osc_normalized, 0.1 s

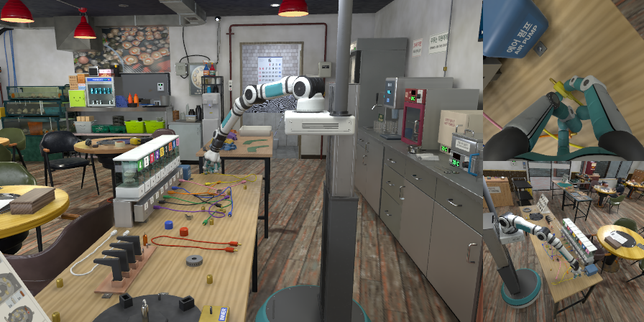R 642 -475 868, 37 -4 -93, -92 11 -37, 39, tips 0 28 100, 13 -4 144, 16 22 108, -16 22 109, -12 3 143. Base. Camera 183 1751 1418, 10 -97 -21, -99 -11 -1

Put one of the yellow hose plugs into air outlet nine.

[0.010, -0.001, -0.050, 0.000, 0.000, 0.000, 0.51, 0.000, 0.000, 0.000, 0.000, 0.000, 0.000, 0.000, 0.000, 0.000, 0.000, 0.000, 0.000, 0.000, 0.000, 0.000, 0.000, 0.000, 0.000]
